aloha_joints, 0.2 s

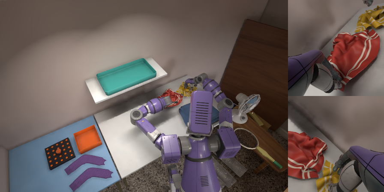R joints 127 27 -71 59 84 -69 -7, 721 -121 113, 0 0 -100, 80 60 0, 31, tips 15 24 124, 21 70 126, 4 70 125, -12 71 122. L joints 134 44 -94 111 59 -76 75, 588 120 50, 0 0 -100, -100 -3 0, 0, tips 15 -38 125, 21 -50 125, 4 -47 125, -13 -47 122. Torso joints 237. Base. Camera -429 367 1329, 67 -4 -74, -9 -99 -3
[2.339, 0.760, -1.646, 1.942, 1.024, -1.332, 1.301, 0.00, 0.015, -0.038, 0.125, 0.021, -0.050, 0.125, 0.004, -0.047, 0.125, -0.013, -0.047, 0.122, 2.223, 0.474, -1.238, 1.023, 1.467, -1.203, -0.123, 0.32, 0.015, 0.024, 0.124, 0.021, 0.070, 0.126, 0.004, 0.070, 0.125, -0.012, 0.071, 0.122, 0.237, 0.000, 0.000, 0.000]

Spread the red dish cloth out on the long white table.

[2.363, 0.831, -1.673, 2.005, 1.032, -1.318, 1.298, 0.00, 0.020, -0.078, 0.102, 0.018, -0.025, 0.112, 0.005, -0.036, 0.119, -0.013, -0.047, 0.122, 2.226, 0.474, -1.238, 1.024, 1.467, -1.205, -0.121, 0.33, 0.015, 0.024, 0.124, 0.021, 0.070, 0.125, 0.004, 0.070, 0.125, -0.012, 0.071, 0.122, 0.237, 0.000, 0.000, 0.000]
